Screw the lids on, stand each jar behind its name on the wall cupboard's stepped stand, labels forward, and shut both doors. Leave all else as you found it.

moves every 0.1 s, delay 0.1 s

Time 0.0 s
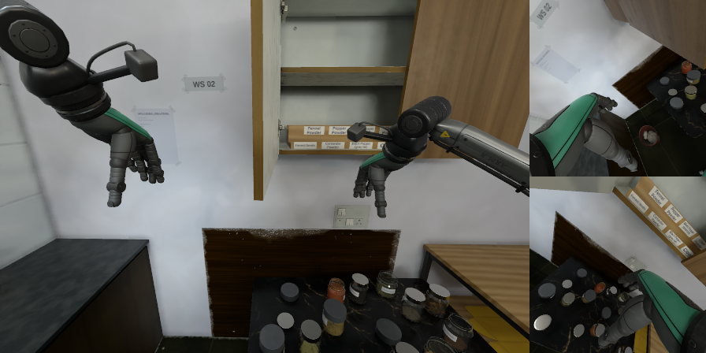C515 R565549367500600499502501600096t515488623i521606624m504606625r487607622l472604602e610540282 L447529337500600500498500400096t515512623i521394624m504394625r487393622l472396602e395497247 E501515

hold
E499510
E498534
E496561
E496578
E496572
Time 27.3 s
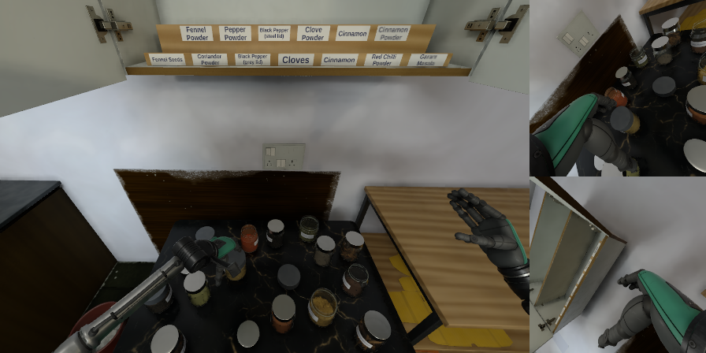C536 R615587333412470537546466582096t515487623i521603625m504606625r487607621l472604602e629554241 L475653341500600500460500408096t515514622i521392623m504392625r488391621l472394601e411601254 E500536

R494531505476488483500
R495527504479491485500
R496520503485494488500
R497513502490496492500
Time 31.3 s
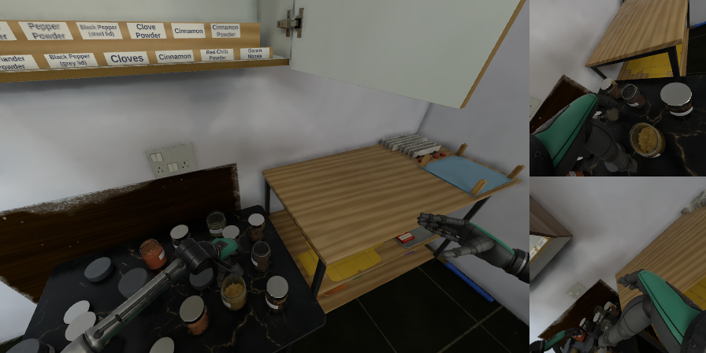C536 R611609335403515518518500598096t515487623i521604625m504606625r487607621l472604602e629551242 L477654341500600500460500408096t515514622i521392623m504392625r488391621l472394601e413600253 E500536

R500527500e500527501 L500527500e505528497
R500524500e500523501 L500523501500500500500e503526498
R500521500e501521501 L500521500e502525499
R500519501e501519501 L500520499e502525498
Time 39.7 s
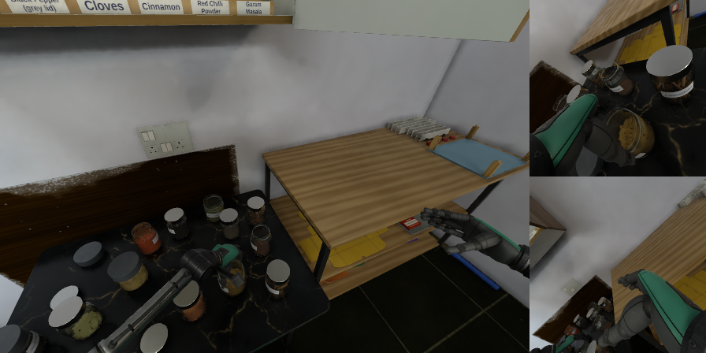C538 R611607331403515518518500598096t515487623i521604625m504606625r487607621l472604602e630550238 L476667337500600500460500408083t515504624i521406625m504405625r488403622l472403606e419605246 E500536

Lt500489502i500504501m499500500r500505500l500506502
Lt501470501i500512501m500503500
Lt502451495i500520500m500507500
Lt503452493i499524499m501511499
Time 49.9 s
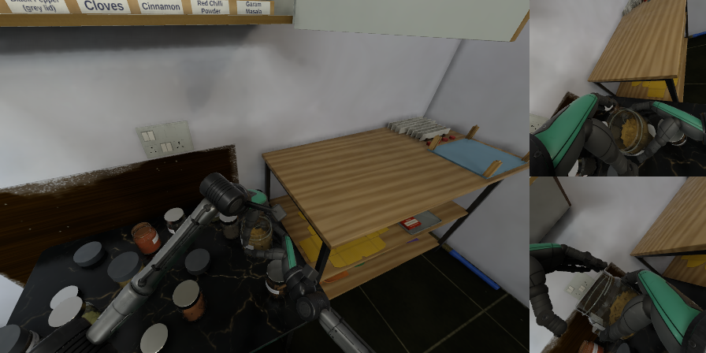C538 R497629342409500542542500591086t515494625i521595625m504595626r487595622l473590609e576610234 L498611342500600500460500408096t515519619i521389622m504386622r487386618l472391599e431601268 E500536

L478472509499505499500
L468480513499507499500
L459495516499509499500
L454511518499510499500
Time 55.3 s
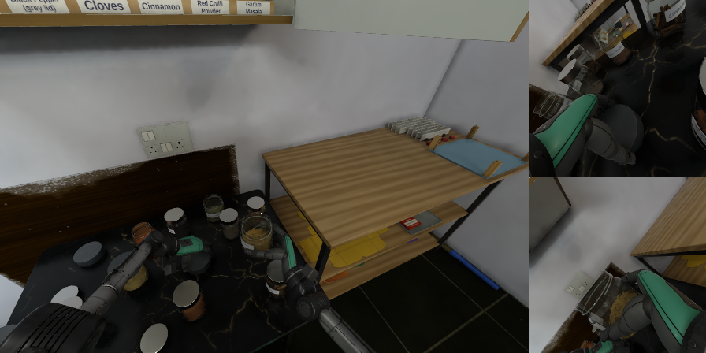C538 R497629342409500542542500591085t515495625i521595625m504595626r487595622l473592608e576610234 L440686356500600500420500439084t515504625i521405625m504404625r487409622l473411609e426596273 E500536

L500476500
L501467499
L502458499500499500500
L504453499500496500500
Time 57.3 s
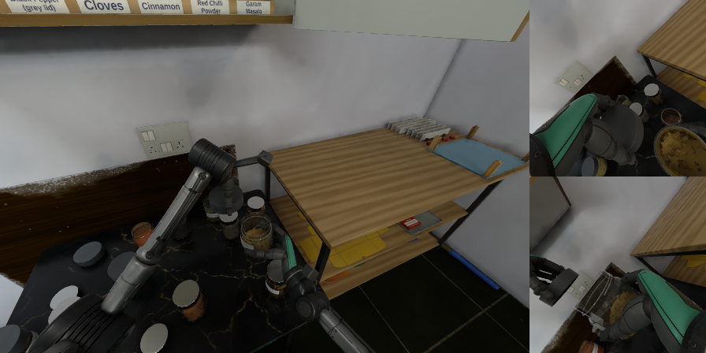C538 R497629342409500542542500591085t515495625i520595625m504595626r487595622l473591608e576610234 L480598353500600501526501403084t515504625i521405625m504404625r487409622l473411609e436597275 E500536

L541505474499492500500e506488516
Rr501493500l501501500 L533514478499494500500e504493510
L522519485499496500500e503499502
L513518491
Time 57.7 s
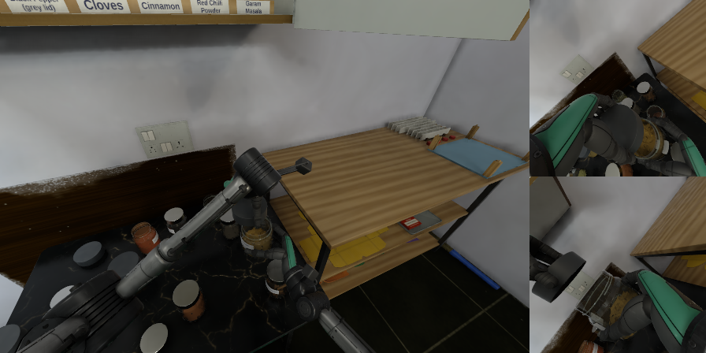C538 R497629342409500542542500591085t515495625i520595625m503595626r487595622l473592608e576610234 L495600343500600501536501407084t515504625i521405625m504404625r487409622l473411609e438592282 E500536

Rm501485499l500502499 L506514495
Rl500501500 L502510498
hold
hold
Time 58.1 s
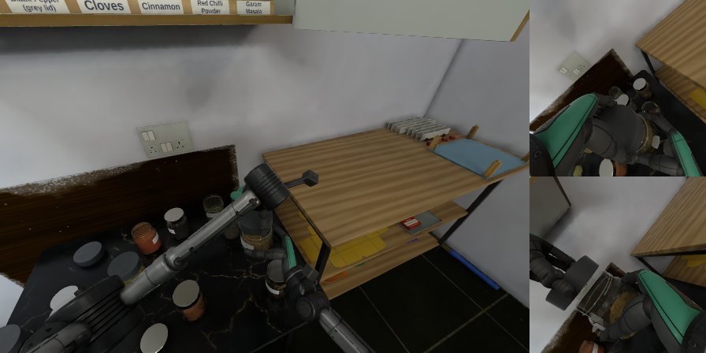C538 R497629342409500542542500591085t515495625i520595625m504595626r487595621l473593608e576610234 L498606342500600500537501407084t515504625i521405625m504404625r487409622l473411609e439593281 E500536

Rt502546499l500499501 Lt501454499m501517499r501506500
Rl500494502
Rl500498501
Rl500498501 L500501500
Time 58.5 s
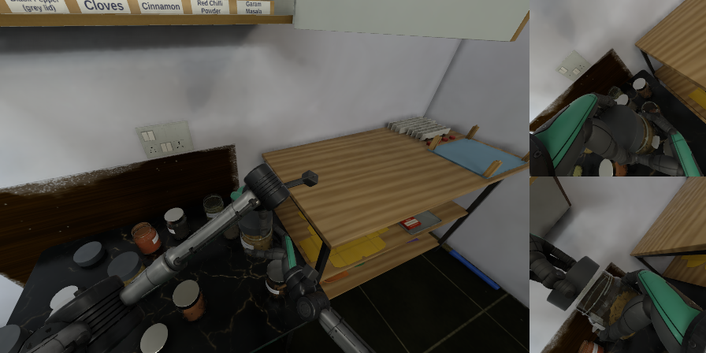C538 R497629342409500542542500591085t516494625i520595625m504595626r487595621l472590609e576610234 L498606342500600500537500407084t515504625i522405625m504404625r487410622l473411609e439593280 E500536

L501502501
L501504501499500499500
L501504501i498534497
L501505500
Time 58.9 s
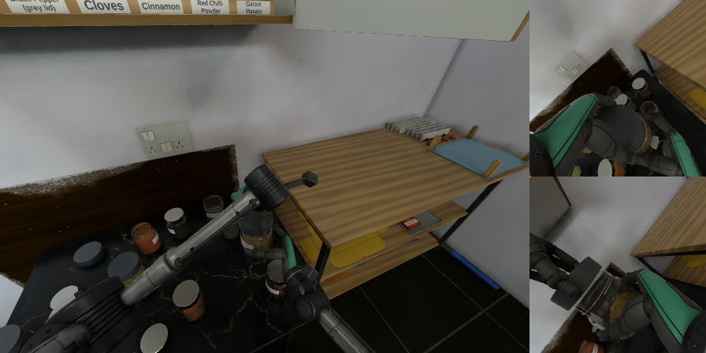C538 R497629342409500542542500591085t516495625i520595625m504595626r487595621l472590609e576610234 L498607342501600500537499407084t515504625i522405625m504404625r487410622l473411609e439594280 E500536

L501505500
Rt500546499r501492501l501499500 L500505499
L500505499
L500505500
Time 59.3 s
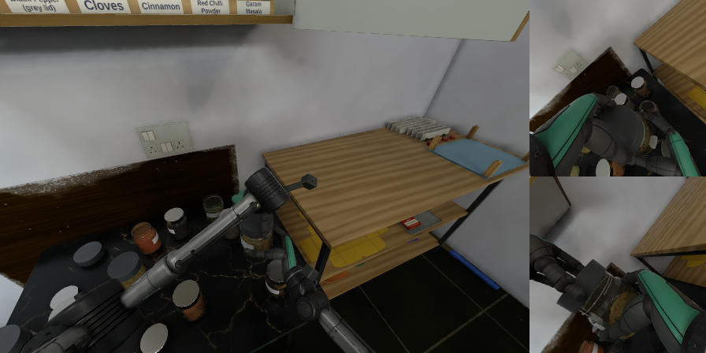C538 R497629342409500542542500591085t516495625i520595625m504595626r487595622l472590609e576610234 L498610342501600499537499407084t515505625i521405625m504405625r487410622l473411609e439594279 E500536

Rt500546499r501493500 L500505500
L499505500
L499505499
L500505499
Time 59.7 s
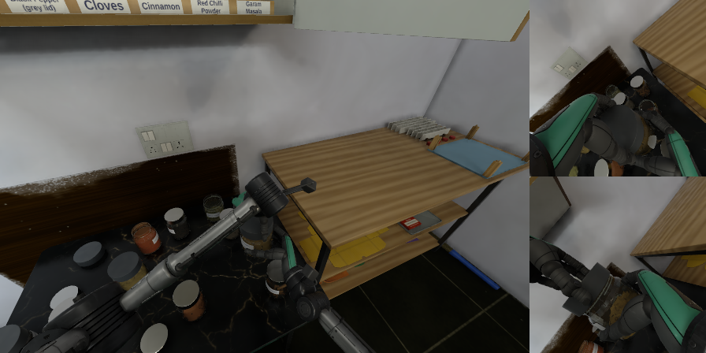C538 R497629342409500542542500591085t515495625i520595625m504595626r487595622l472590609e576610234 L498612342501600499537499407084t515505625i521405625m504405625r487410622l473411609e438595278 E500536

L500505500
L500505500
L500505500
L500505499
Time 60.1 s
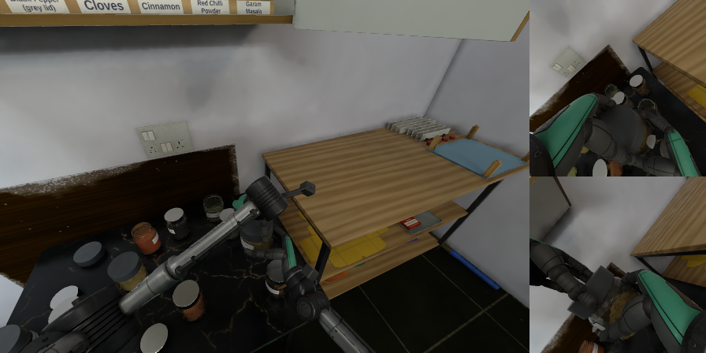C538 R497629342409500542542500591085t515495625i520595625m504595626r487595622l472590609e576610234 L498614342501600499537499407084t515505625i521405625m504405625r487410622l473411609e438595278 E500536

L499504499
L500503499
Rt501546499r500492501l502500500 L500503500
R500497500 Lt501455499
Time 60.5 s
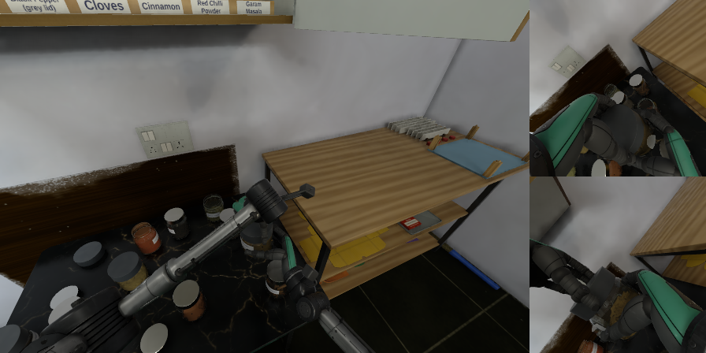C538 R497629342409500542542500591085t514495625i520595625m503595626r487595621l472591609e576610234 L498615342501600500537500407084t515505625i521405625m504405625r487410622l473411609e438596277 E500536

R500500500500500500500 L500499500500500500500
Rt503546499r501493501l501497501 L500499499
hold
hold
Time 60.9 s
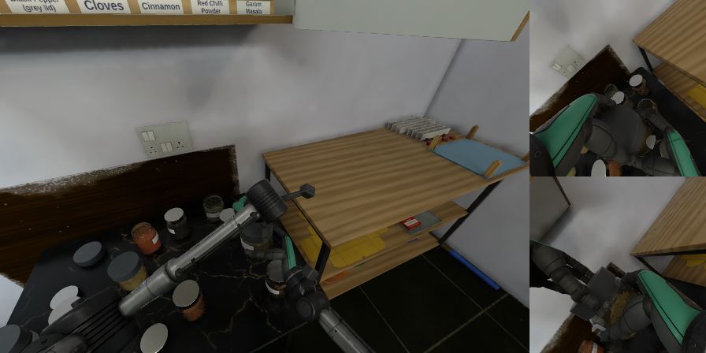C538 R497629342409500542542500591085t514494624i520595625m504595626r487595622l472591609e576610234 L498615342501600500537500407084t515505625i521405625m504405625r487410622l473411609e438596277 E500536

hold
Ri500468498l501499500
L500499500500501500500
L500499500500510500500
L500499499500522500500
L500500499500536500500
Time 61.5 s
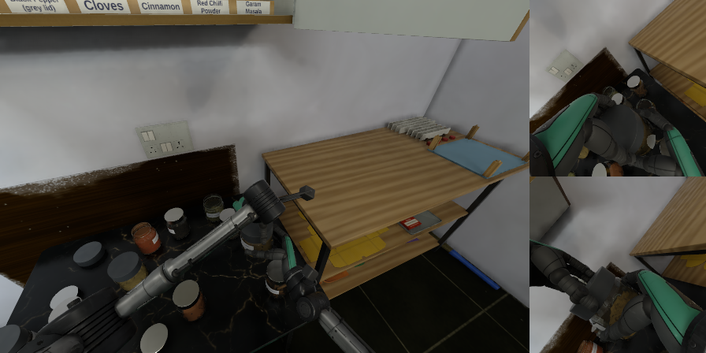C538 R497629342409500542542500591085t514495625i521595625m504595626r487595622l472590609e576610234 L498615342500600500528500404084t516505625i521405625m504405625r487410622l473411609e436596277 E500536

Rt503546499l501500500 L500500499500546499500
L500500499500552499500
L500499499500553499500
R500498499 L500499500500553499500
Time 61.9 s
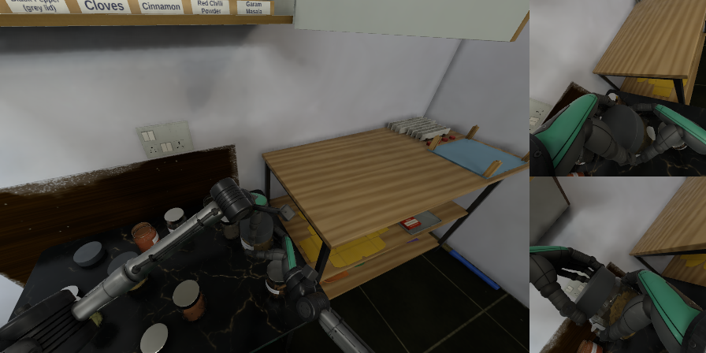C538 R497630342409500542542500591085t515495625i521595625m504595626r487595622l473591608e576610234 L499616342500600500464500407084t516505625i521405625m504405625r487410622l473411609e423593275 E500536

L500499500500553499500
L499500500500553499500t499456499m502516498
L499500500500553499500
L500500500500553499500
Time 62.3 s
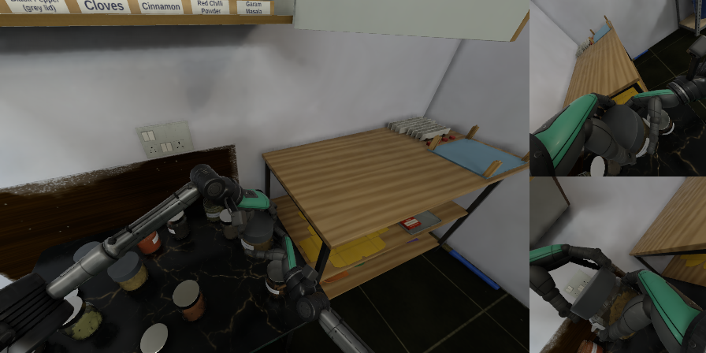C538 R497630342409500542542500591085t516495625i520595625m504595626r487595622l473591608e576610233 L498616342500600500410500456084t516505625i521405625m504405625r487410622l473411609e415586278 E500536

L500499500500554499500
L500499500500554499500
Rt500545499i500467498 L501500500500554499500
L501500500500553499500
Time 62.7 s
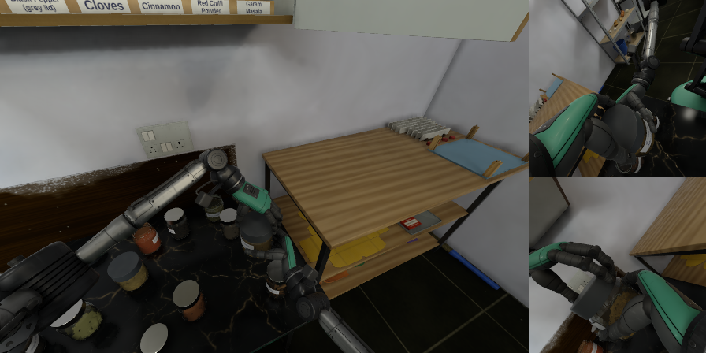C538 R497629342409500542542500591085t516495625i520595625m504595626r487595622l473591609e576610233 L498616342500600500404500529084t516505625i521406625m505405625r487410622l473411609e422580287 E500536

L501499500500552499500
L501499499500543500500e534474521
L501499499500532500500e524474516
L501499500500518500500t498456500m501516499r501505500
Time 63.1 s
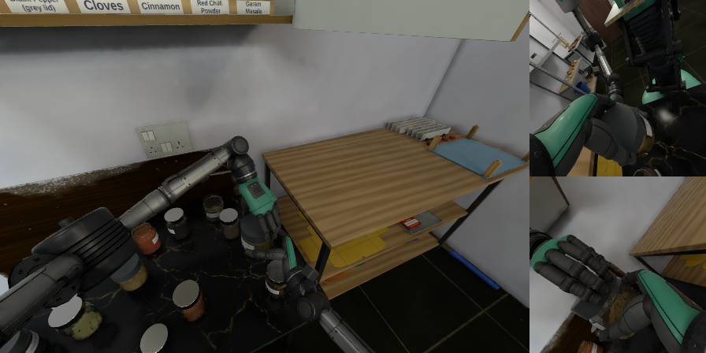C538 R497630342409500542542501591085t516495625i520595625m504595626r487595622l473591609e575610233 L498616342501600500442500582084t516505625i521406625m505405625r487411622l473411609e436571297 E500536

L501499500
hold
hold
L501499499500499500500t498466501i498525499m501512499r501504500
L501499499500498500500t499489502i499509501m500504500r500501500e497496503
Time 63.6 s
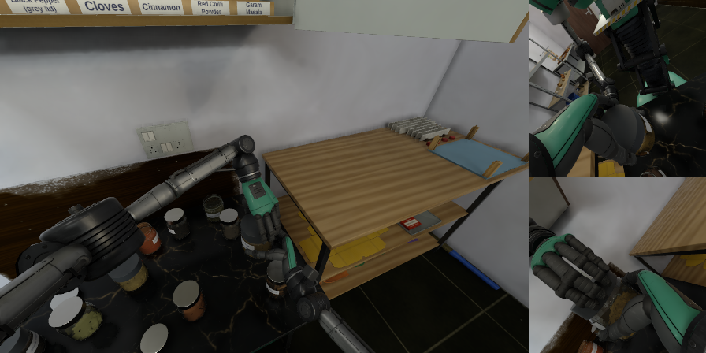C538 R497630342409500542542501591085t516495625i520595625m504595626r487595622l473591609e576610233 L498616342501600500451500587085t516506625i521406625m505405625r488411622l473411609e440567299 E500536

Rt499545499r501494500 L501500500500498500500t500501500i500499500m500499500r500499500e496495502
L501499500500497500500t500501499l500499500e496495502
L501499500499496500500t500500499i499499500m500498500r500498500l500498499
L501499500499495500500t500501499i499498500m500498500r500497500l500497499
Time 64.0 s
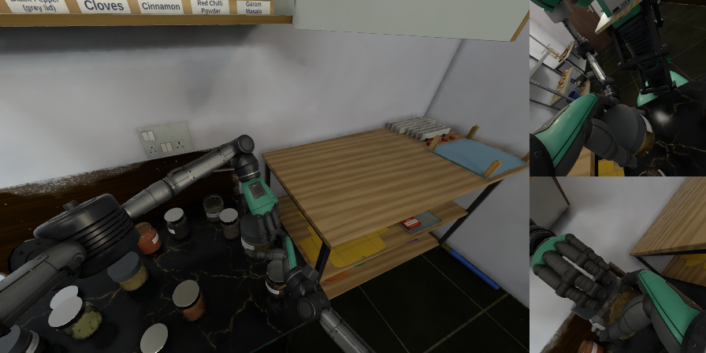C538 R497629342409500542542501591085t516495625i520595625m504595626r487595622l473591608e576610233 L498616342500600500448500586090t516509624i522403625m505403625r488409622l473411609e438565300 E500536

L501500500500492500500t499507497i499494500m500493500r500492500l500492497
L500500500500488500500t499513494i500485496m499486497r500488500l499485493
L499500499500481500500t496511495i500488496r500484497l500487493
L500499499500473500500t500506497i500494497r500487497l500491495
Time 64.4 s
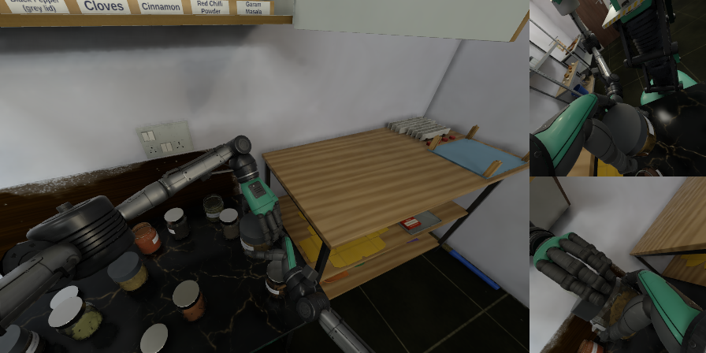C538 R497629342409500542542500591085t514495624i521595625m504595626r487595622l473591608e576610234 L498616342500600500439500579096t515516620i521395624m505395625r488401622l473403606e435566299 E500536

R500499500 L500499500500460500500t501501500
L500499501500448500500t502498501r500497499
L499499501500442500500t500497502l499496498
L499499500500441500500l499496498
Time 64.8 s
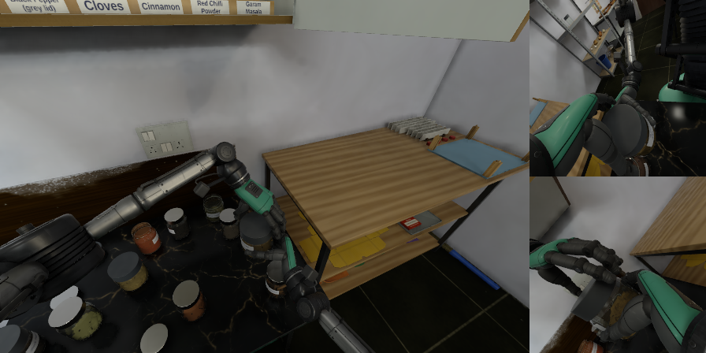C538 R497630342409500542542500591085t514495624i521595625m504595626r487595622l473591608e576610234 L498616342500600500407500536096t515520618i521389621m504389622r488388619l473396602e422572292 E500536

L500500499500442500500l499496497e471511475
Rt502545500 L501500499500443500500l499497498
L501499500500443500500l499496497e494515485
L501499501501444500500l499497498
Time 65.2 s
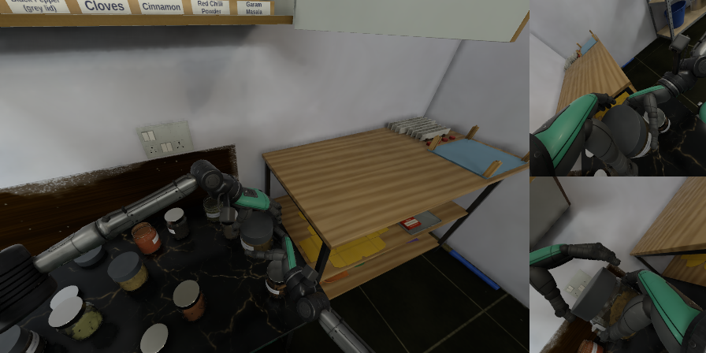C538 R497630342409500542542500591085t514494624i521595625m504595626r487595622l473591608e576610234 L498616342500600499410499456096t515518620i521389621m504389622r488388619l472393601e410576283 E500536

L501499501501452500500l500498498
L500499501501462500500
L500500501500477500500
Rt503545500i499467498r500493501 L500500500500491501500
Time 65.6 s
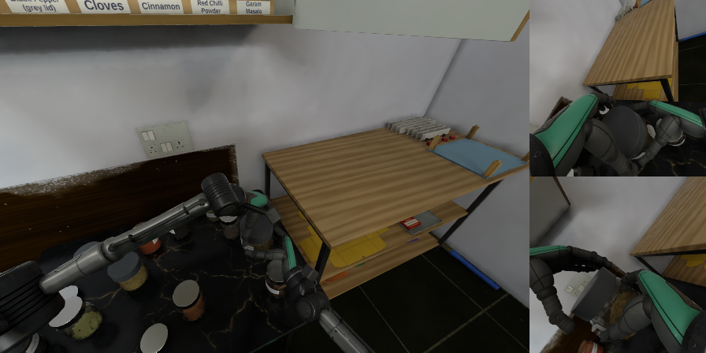C538 R497629342409500542542500591086t514494624i521594625m504595626r487595622l473591608e576610234 L498616342501600500453500412096t515518620i521389621m504389622r488388619l472392600e413582280 E500536

L499500500l499498498
hold
hold
hold
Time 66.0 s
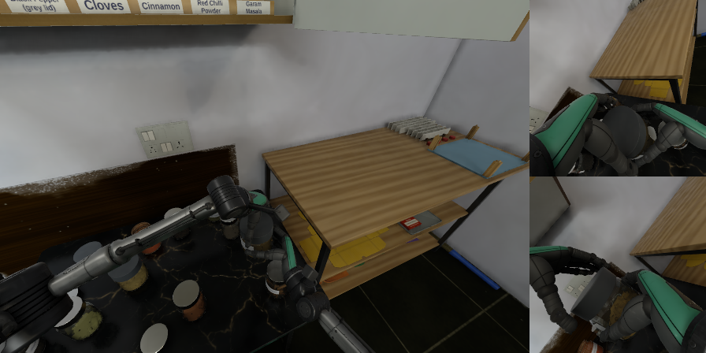C538 R497629342409500542542500591086t515494624i520594625m504595626r487595622l473591608e576610234 L498616343501600500466500406096t515518620i521389621m504389622r488388619l473394601e414583280 E500536

Ll500498498
L500501499
hold
Ll499498498
hold
Rt504545500r500494500
L500499500t500496502i500503502m500504502r500505503l499504503
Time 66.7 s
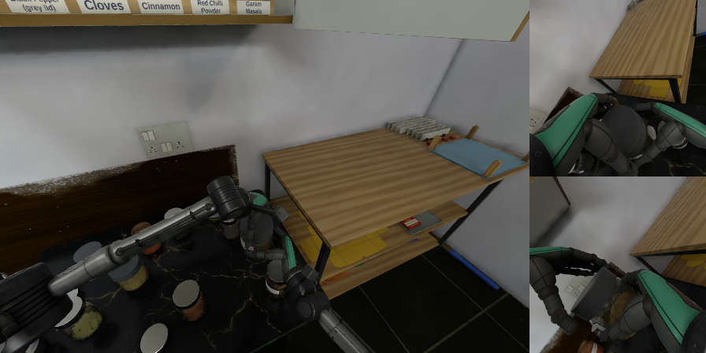C538 R497629342409500542542500591086t515494624i520594625m504595626r487595622l473591608e576610234 L498616342501600500466500406096t515518620i521389621m504389622r488388619l473395602e414583280 E500536

Lt500490504i500509504m500510503r500511503l499508505
Lt500489504i500511504m500512502r500513502l500509505
Lt500491502i500511502m500510501r500511500l500509504
Lt500504499i500508501m500511501r500512500l500504502
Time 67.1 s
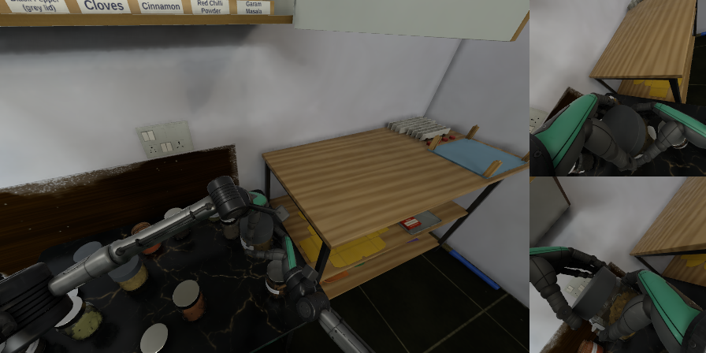C538 R497629342409500542542500591086t516494625i520595625m504595626r487594622l473591608e576610234 L498616342500600500466500406096t515510623i521397625m504398625r488398622l472403606e414583280 E500536

Lt500507497i500510500m500511500r500505500l500502501
Rt501545500r501494500 Li500501500m500505500r500505500l500502501
Lt500489503i500506501m500501500r500502500l500501500
Lt501469505i499514501m500505500
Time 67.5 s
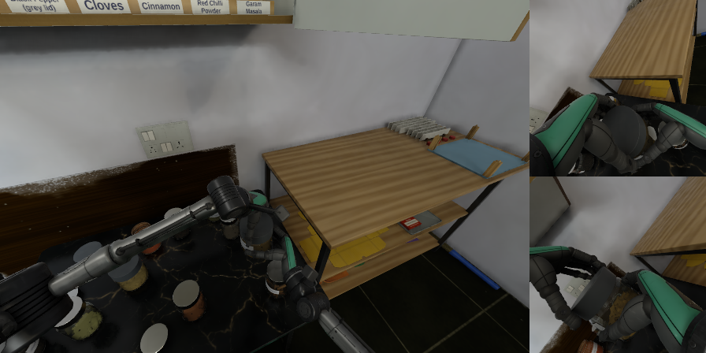C538 R497629342409500542542500591086t516494625i520594625m504594626r487594622l473591608e576610233 L498616343501600500466500406092t515514621i521406625m504408625r488408621l472408608e414583280 E500536

Lt502453502i499524500m500511499
Lt502456500i499525500m500513499
Lt501453500i499532497m501520497r500503500l500499500
Rt500545500r501493501 Lr500506500l500502500
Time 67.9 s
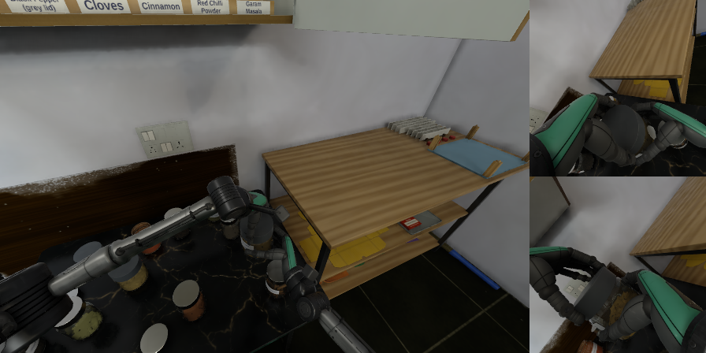C538 R497629342409500542542500591086t516494625i520594625m504595626r487594622l473591608e576610234 L498616342501600500466500406084t515505624i521405625m504406625r488410621l473412609e414583280 E500536

Li499533497m501521497
Lr500506500
hold
Rr500494500
L500500500500504500500
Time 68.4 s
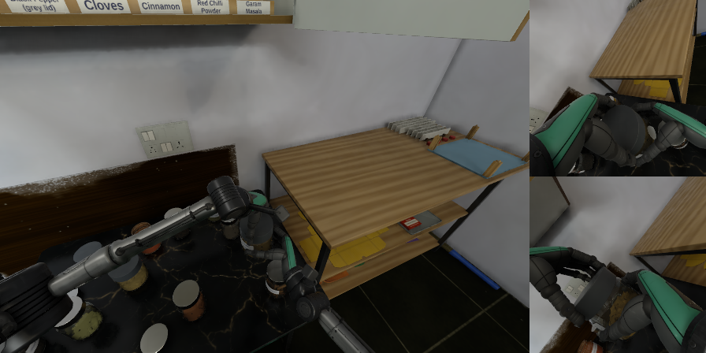C538 R497629342409500542542500591086t516494625i520594625m504595626r487594622l473591608e576610233 L498616342501600500466500406085t515507624i522407625m504407625r487413622l473414609e414583280 E500536

L500500499500513500500
L500500499500524500500
L501500499500537500500
L501500499500545500500
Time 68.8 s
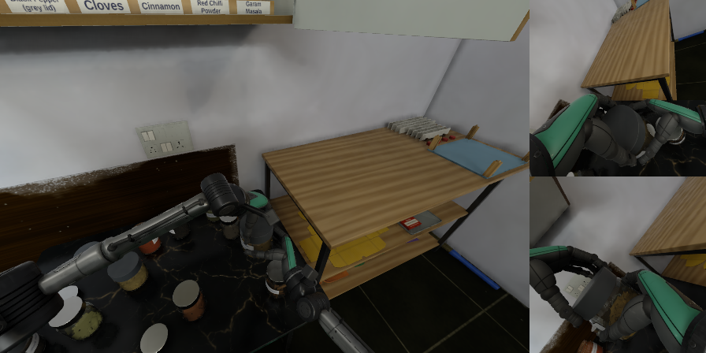C538 R497629342409500542542500591086t515494625i520594625m503594626r487594622l473591608e576610233 L498616342500600500445500417085t516507624i522406625m504407625r487413622l473414609e412582280 E500536

L501500499500549499500
L500500499500550499500
L500500499500550499500t499453500m501519498r501505500
L501499499500548499500
